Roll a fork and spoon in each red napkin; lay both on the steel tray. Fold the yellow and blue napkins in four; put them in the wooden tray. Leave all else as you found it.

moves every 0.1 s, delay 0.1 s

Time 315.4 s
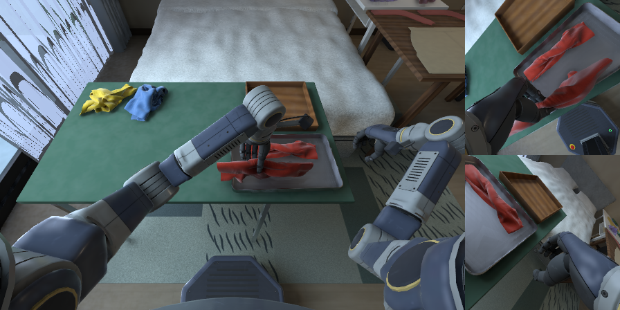C555 R610642348500600500465500594038t514521624i521573625m504573625r487574622l472576609e582625275 L524635330500588452501452412000t515465626i523449626m504450625r487452622l472451609e459609307 E500557

R520500493500495500500 L532502499499500499500
R518501493500496500500 L529502499498500499500
R516501494500497500500 L525502499
R512500496500497500500 L519502500499500500500
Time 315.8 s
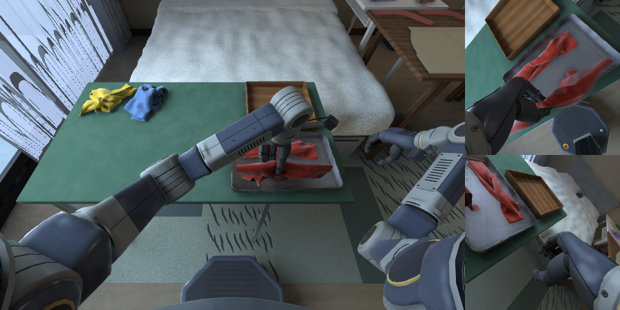C555 R618642345500600500459500591038t514521624i521573625m504573625r487574622l472576609e586623276 L537635328501587450501450413000t515465626i523449626m504450625r487452622l472451609e468605308 E500557

R508500498 L514501501
R504501500 L508501501
hold
R500501502
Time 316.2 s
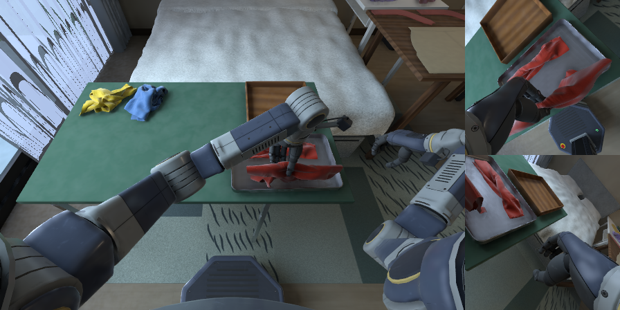C555 R621642343500600500457500590038t514521624i521573625m504573625r487574622l472576609e587622276 L542635328500587450501450413000t515465626i523449626m504450625r487452622l472451609e472603308 E500557

hold
hold
hold
hold
L500504503
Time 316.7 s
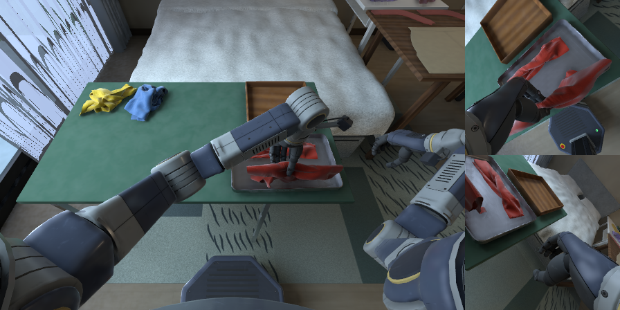C555 R622642343500600500457500590038t514521624i521573625m504573625r487574622l472576609e587622276 L542635328501587450501450413000t515465626i523449626m504450625r487452622l472451609e472603308 E500557

L500506505
L500508507
L500510508501500500500
L499512510502500500500
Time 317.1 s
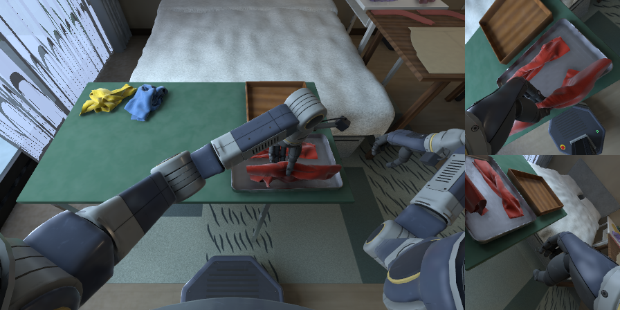C555 R622642343500600500457500590038t514521624i521573625m504573625r487574622l472576609e587622276 L542638330501587450501450413000t515465626i523449626m504450625r487452622l472451609e471604308 E500557

L500512512503500500500
L500512512503500500500
L501512512503500500500
L500512514503500500500
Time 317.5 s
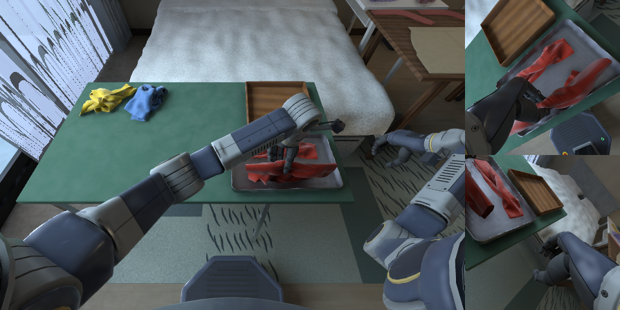C555 R622642343500600500457500590038t514521624i521573625m504573625r487574622l472576609e587622276 L542643334500589454501454411000t515465626i523449626m504450625r487452622l472451609e471604308 E500557

L501512514503500500500
L501511514503500500500
L501510514504500500500
L501509515505500500500
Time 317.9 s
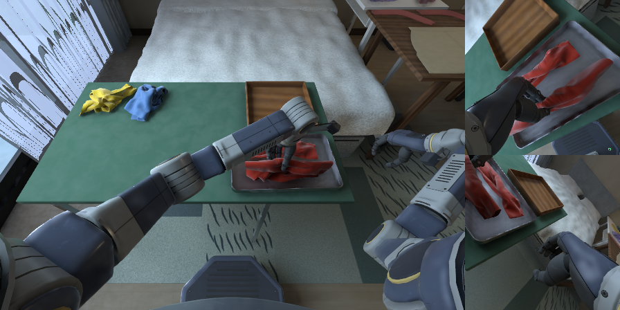C555 R622642343500600500457500590038t514521624i521573625m504573625r487574622l472576609e587622276 L542647340500591459501459409000t515465626i523449626m504450625r487452622l472451609e471604308 E500557

L501509515506500500500
L501508515507500500500
L500507515507500500500
L500506514507500500500e494503500
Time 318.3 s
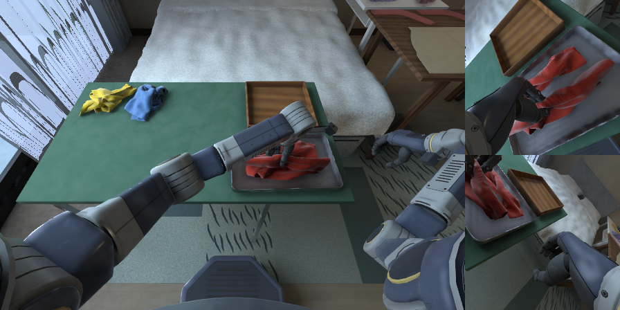C555 R622642343500600500457500590038t514521624i521573625m504573625r487574622l472576609e587622276 L542650346500595468501468405000t515465626i523449626m504450625r487452622l472451609e471604307 E500557

L500506512506500500500
L500505510505500500500
L501504508503500500500
hold
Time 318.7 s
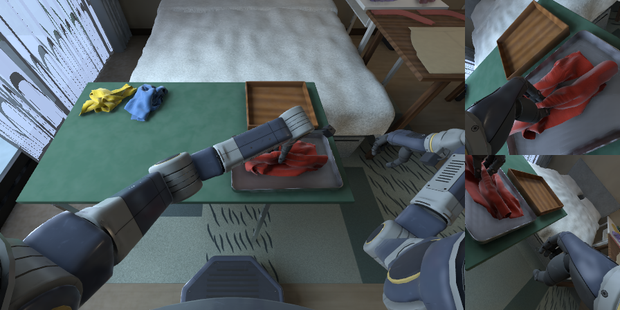C555 R622642343500600500457500590038t514521624i521573625m504573625r487574622l472576609e587622276 L541652350500597475501475403000t515465626i523449626m504450625r487452622l472451609e470604308 E500557

hold
hold
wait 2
L500502502501500500500
L500502501503500499500
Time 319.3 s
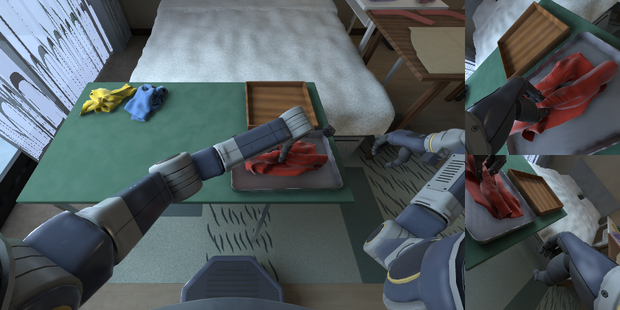C555 R622642343500600500457500590038t514521624i521573625m504573625r487574622l472576609e587622276 L541652350500597476501476403000t515465626i523449626m504450625r487452622l472451609e470604308 E500557

L501502499505500499500
L501503497506500500500
L500503496508501500500
L500503496509500500500
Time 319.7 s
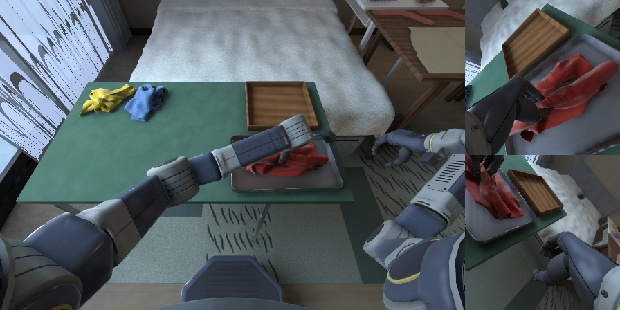C555 R622642343500600500457500590038t514521624i521573625m504573625r487574622l472576609e587622276 L541652349500599486501486401000t515465626i523449626m504450625r487452622l472451609e467608306 E500557

L500504495510500500500
L500504495510500500500
L501504494509500500500
L501504495509500500500
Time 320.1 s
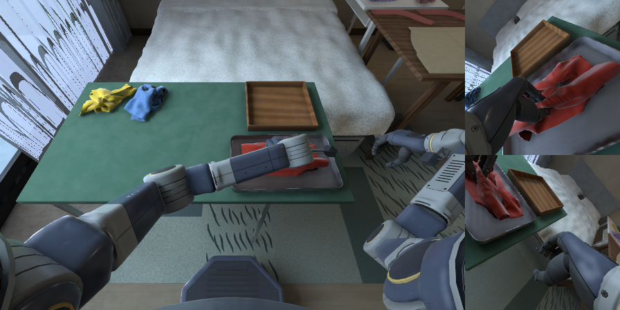C555 R622642343500600500457500590038t514521624i521573625m504573625r487574622l472576609e588622276 L542653346500600501501501400000t515465626i523449626m504450625r487452622l472451609e465611304 E500557

L500505495509501500500
L500504495508500500500
L500505495507500500500
L500505495508500500500
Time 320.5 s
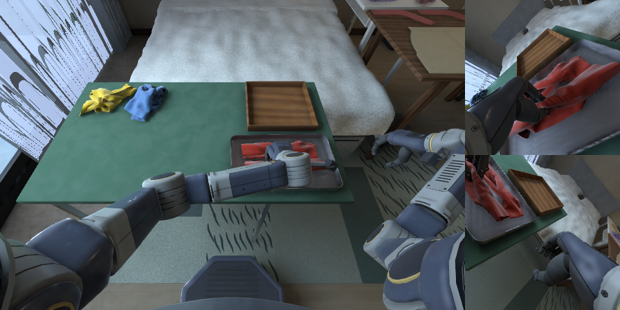C555 R622642343500600500457500590038t514521624i521573625m504573625r487574622l472576609e588622276 L542654344500599513501513401000t515465626i523449626m504450625r487452622l472451609e463614301 E500557

L500505495507500500500
L501505496507500500500
L501505496507500500500
L500506495506500500500
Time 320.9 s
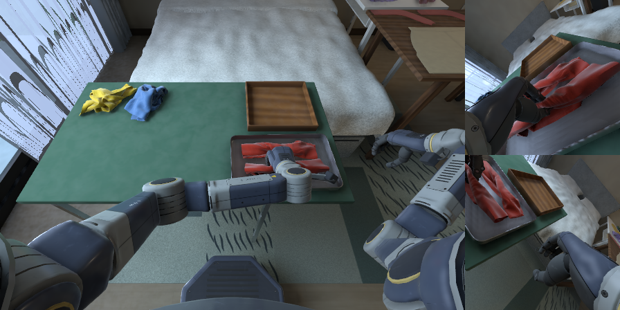C555 R622642343500600500457500590038t514521624i521573625m504573625r487574622l472576609e588622276 L542656342500597524501524403000t515465626i523449626m504450625r487452622l472451609e463616299 E500557

L500505496506500500500e500503496
L500506496505500500500
L500505497504500500500
L500505497504500500500
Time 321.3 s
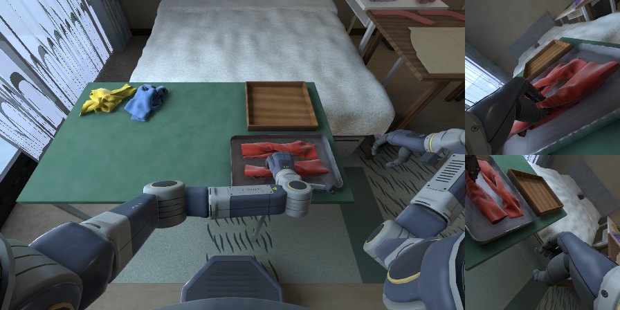C555 R622642343500600500457500590038t514521624i521573625m504573625r487574622l472576609e588622276 L542657340500595532501532405000t515465626i523450626m504450625r487452622l472451609e463617298 E500557

hold
hold
hold
hold
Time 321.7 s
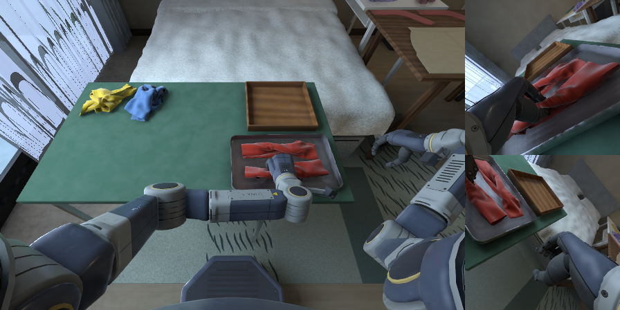C555 R622642343500600500457500590038t514521624i521573625m504573625r487574622l472576609e588622276 L542657340500594534501534406000t515465626i523450626m504450625r487452622l472451609e463617297 E500557

hold
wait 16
L500503502499501500500t502473490i497513495m500504498r500501500
L500503502498500500500t501486495i498502499m500495500r499491501l498492501
L500502502496500500500t500508499i500482502m500485501r499481502l498479502
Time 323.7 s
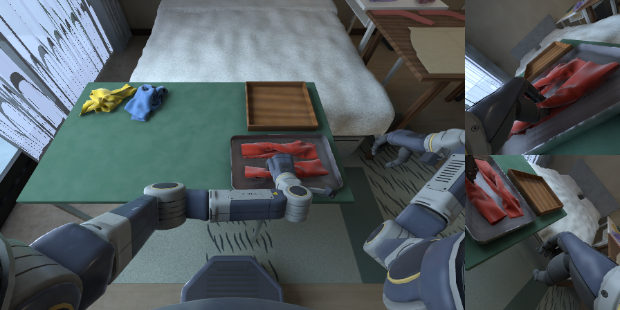C555 R622642343500600500457500590038t514521624i521573625m504573625r487574622l472576609e588622276 L542657340500594533500533406000t515464626i522449626m504450625r487452622l472451609e463617298 E500557

L500502502495500500500t500521499i500473500m500474501r499473500l500471500
L500502503495500500500t500525499i499471498m500479500r500475499
L500501503494500500500i499483497m500484500r501486498
L500502502493500500500r501494499l502494499
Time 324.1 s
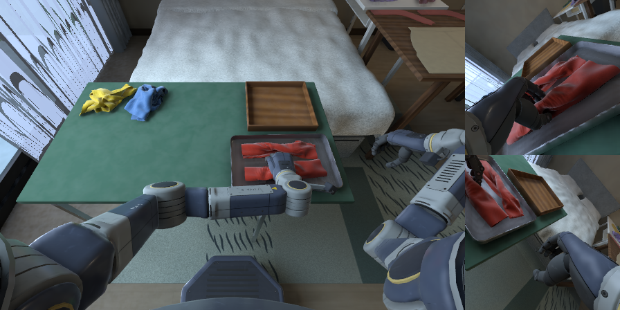C555 R622642343500600500457500590038t514521624i521573625m504573625r487574622l472576609e588622276 L542658340500596527501527404044t515482624i521423626m504425625r486422622l471422610e463617298 E500557

L500502502493500500500t500504500i500499500
L500502502493500500500t500500501
L500502503493500500500l500499500
L501502503494501500500
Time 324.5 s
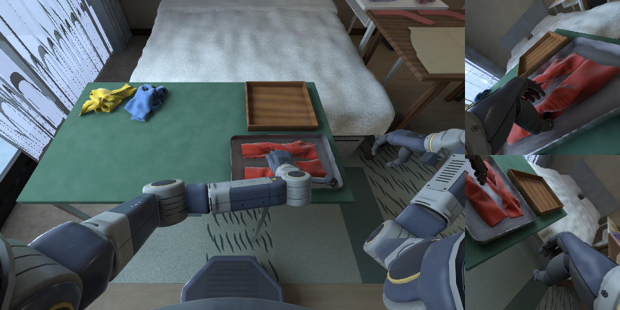C555 R622642343500600500457500590038t514521624i521573625m504573625r487574622l472576609e588622276 L541658340500599516501516401054t515488624i521420625m504420626r487420622l473418609e463616299 E500557

L501501502495501500500t500499500
L500502502496500500500
hold
L500502501499500501500
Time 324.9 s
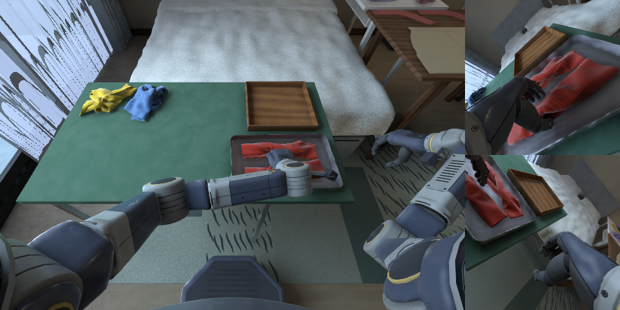C555 R622642343500600500457500590038t514521624i521573625m504573625r487574622l472576609e588622276 L542658340500600509500509400052t515487625i521420625m504420626r487420622l473417609e463615300 E500557

hold
hold
L500502502
hold
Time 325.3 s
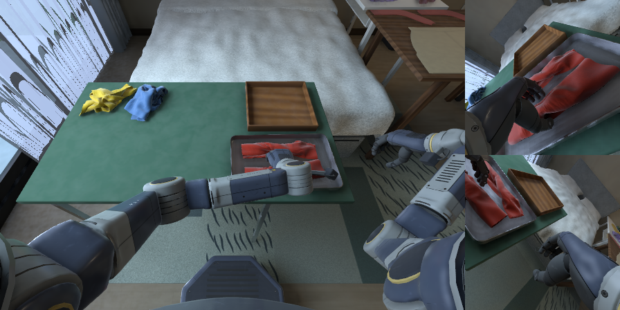C555 R622642343500600500457500590038t514521624i521573625m504573625r487574622l472576609e588622276 L542658340499600509500509400052t515487625i521420625m504420626r487420622l473417609e464615300 E500557

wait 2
L500496499
L500489496499500499500
L500482495
L499476495e502495504
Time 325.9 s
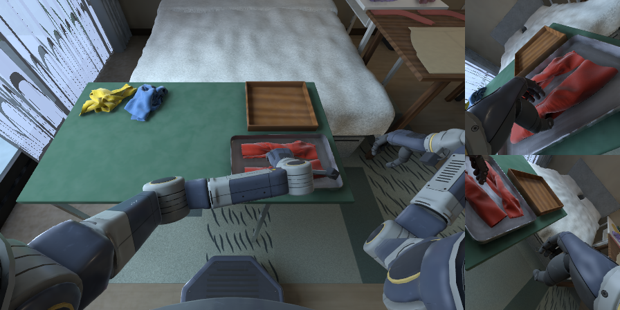C555 R622642343500600500457500590038t514521624i521573625m504573625r487574622l472576609e587622276 L542654338500600508500508400052t515487625i521420625m504420626r487420622l473417609e463615300 E500557

L497470497e503493507
L493467499e502494506
L483474500e493499503
L473483502500501500500
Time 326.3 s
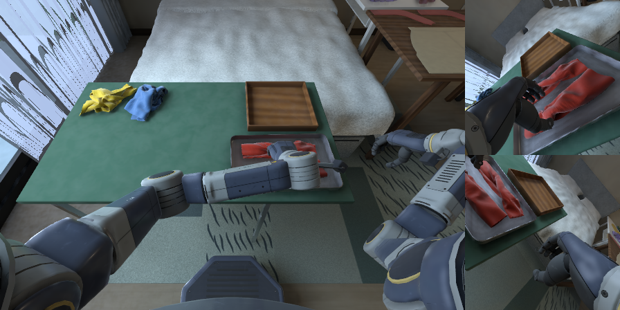C555 R622642343500600500457500590038t514521624i521573625m504573625r487574622l472576609e587622276 L539640337501600508500508400052t515487625i521420625m504420626r487420622l473417609e461613303 E500557

L465491503500502500500
L462494504500502500500
L461495504500502501500
L461495505500502501500e471509489
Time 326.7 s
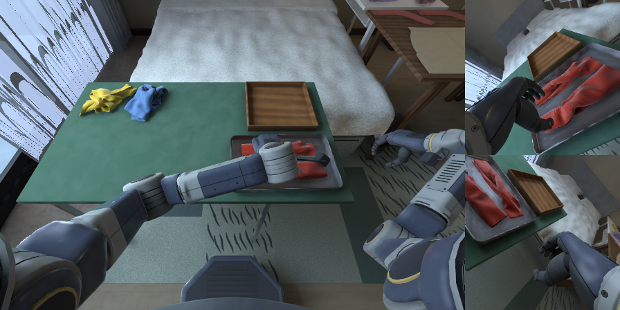C555 R622642343500600500457500590038t514521624i521573625m504573625r487574622l472576609e588622276 L524636337501600509498509400052t515487625i521420625m504420626r487420622l473417609e448617299 E500557

L461495505499502500500e471508488
L461495504499502500500
L461495504500502501500
L461494504500502501500
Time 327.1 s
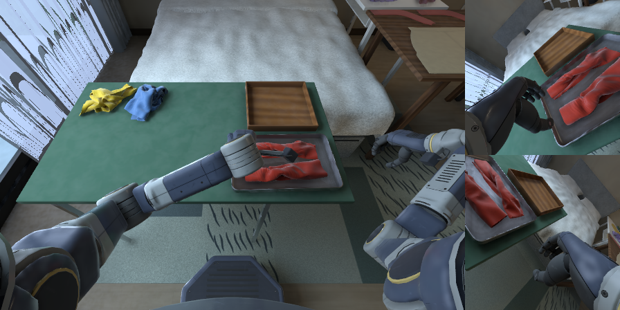C555 R622642343500600500457500590038t514521624i521573625m504573625r487574622l472576609e588622276 L507632338501600509495509401052t515487625i521420625m504420626r487420622l473417609e435621293 E500557

L461494505500502500500e476507478
L461495505499502500500e477506477
L461495505499503501500e479506475
L461494505e482506473
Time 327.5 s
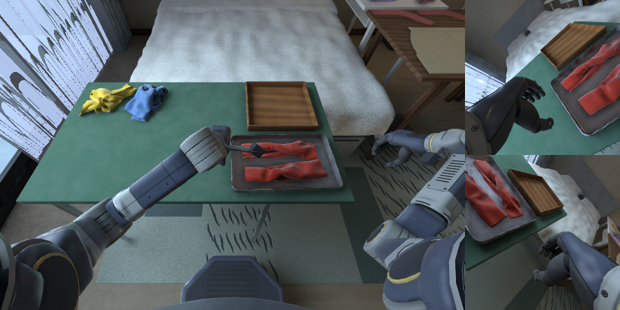C555 R622642343500600500457500590038t514521624i521573625m504573625r487574622l472576609e588622276 L490629339502600508492508401052t515487625i521420625m504420626r487420622l473417609e425623283 E500557

L461494504500502501500e483506472
L461495504500502500500e484505472
L461495505500502500500
L461494506500502500500
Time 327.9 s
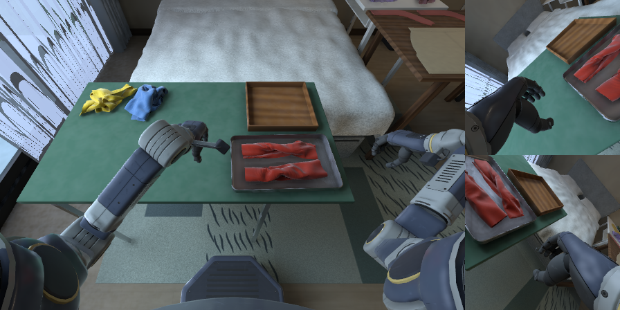C555 R622642343500600500457500590038t514521624i521573625m504573625r487574622l472576609e588622276 L473626340502600509489509401052t515487625i521420625m504420626r487420622l473417609e418624274 E500557

L461494505500502501500
L461495505499502501500
L465495505499502500500
L470496505500502500500e491499480
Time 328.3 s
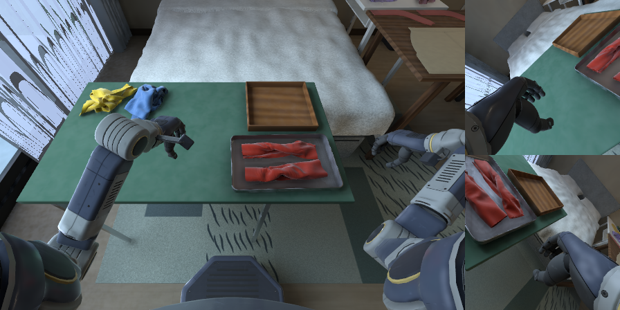C555 R622642343500600500457500590038t514521624i521573625m504573625r487574622l472576609e588622276 L456623341502600508486508401052t515487625i521420625m504420626r487420622l473417609e413624267 E500557

L477497504
L483499503
L491500502
hold
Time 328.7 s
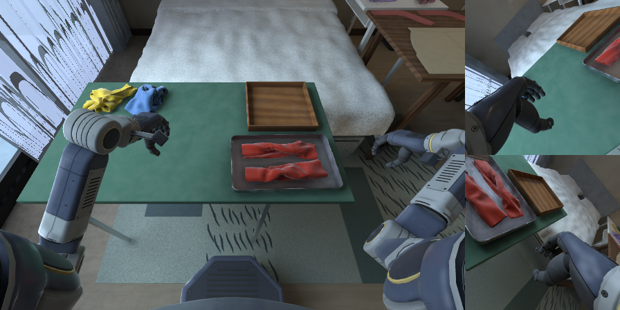C555 R622642343500600500457500590038t514521624i521573625m504573625r487574622l472576609e588622276 L447621342502600509484509402052t515487625i521420625m504420626r487420622l473417609e410622265 E500557

hold
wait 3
L499501503
hold
hold
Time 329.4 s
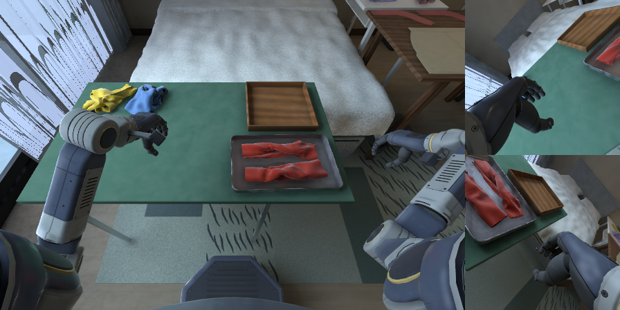C555 R622642343500600500457500590038t514521624i521573625m504573625r487574622l472576609e588622276 L447621342501600509484509402052t515487625i521420625m504420626r487420622l473417609e410622265 E500557

hold
R496495502499499500500 L497501502499503500500
R490488502499498500500 L494501502499505500500
R484481502500497500500 L491502503498507500500
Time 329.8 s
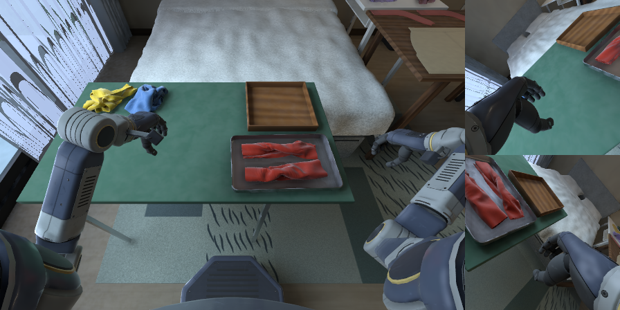C555 R620639343500600499456501590038t514521624i521573625m504573625r487574622l472576609e588622277 L446621342502600508481508402052t515487625i521420625m504420626r487420622l473417609e409622264 E500557

R479477501500497500500 L490502503498509500500
R470477501500496500500 L489502503498509501500
R462482501500496500500 L490502503498509501500
R456490500499496500500 L491502503498508500500
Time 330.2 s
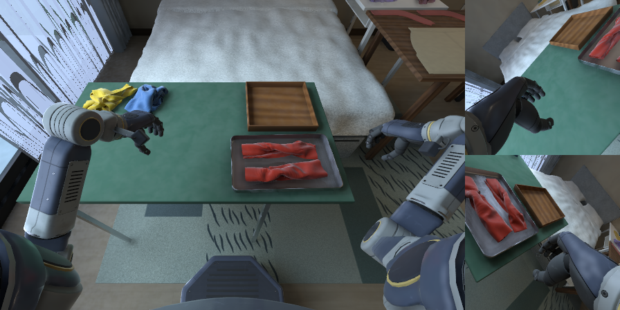C555 R607629343501600500451500587038t514521624i521573625m504573625r487574622l472576609e585623278 L442621342501600505468505406052t515487625i521420625m504420626r487420622l473417609e406619265 E500557

R453496499499496501500 L493503502499507500500
R452498499500497501500 L494503502499506500500
R452499499500497501500 L494503502499506500500
R452499499500496501500 L493503502499507500500
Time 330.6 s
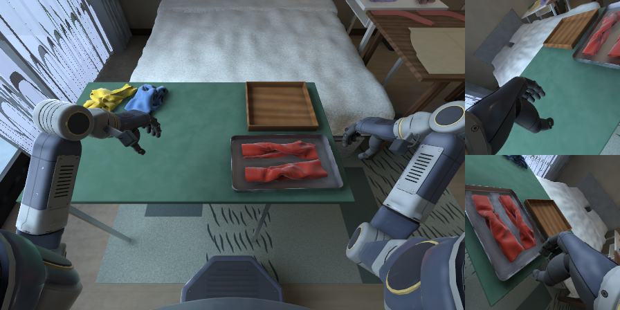C555 R586627341501600500447501585038t514521624i521573625m504573625r487574622l472576609e577627276 L439622342501600503458503409052t515487625i521420625m504420626r487420622l473417609e404618264 E500557

R452499499500496501500 L494503503499507500500
R451499499500496500500 L494503503499506501500
R452499500500497500500 L494503502499506501500
R452498500499497501500 L494502502499507500500
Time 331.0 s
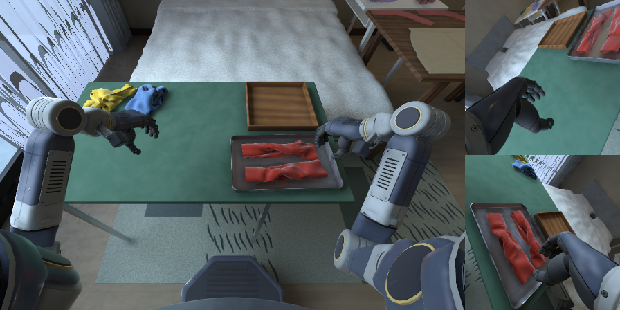C555 R565626340501600500442501582038t514521624i521573625m504573625r487574622l472576609e571630273 L437623342501600502449502414052t515487625i521420625m504420626r487420622l473417609e402617264 E500557

R452498499499496501500 L494502502499507500500
R452499499500496501500 L494503503499506500500
R453499499500496501500e492503493 L495503502499506500500e495499488
R457498499500497501500e495502496 L495503502499506500500
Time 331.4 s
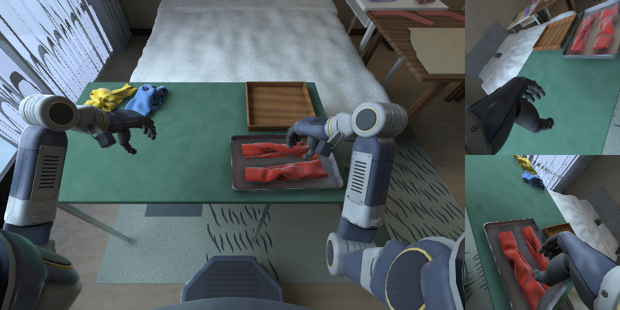C555 R544625338501600499437501578038t514521624i521573625m504573625r487574622l472576609e568631274 L434623342501600500441501419052t515487625i521420625m504420626r487420622l473417609e400615265 E500557

R463499500500497500500 L496503502499505501500
R471500501 L497502502500504501500
R480501501500499501500 L498502502500503500500
R490501501500499501500
